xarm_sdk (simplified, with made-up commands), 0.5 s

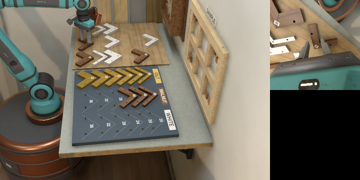R 346 -21 58, 0 0 -100, -64 77 0, 38. Camera 254 -1600 946, 18 76 -62, 97 -23 0
arm.set_servo_cartesian([346.0, -20.6, 58.4, 179.8, 0.0, -140.1])
arm.set_gripper_position(295)

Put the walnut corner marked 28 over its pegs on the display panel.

arm.set_servo_cartesian([345.3, -20.4, 34.8, 179.8, 0.1, -140.1])
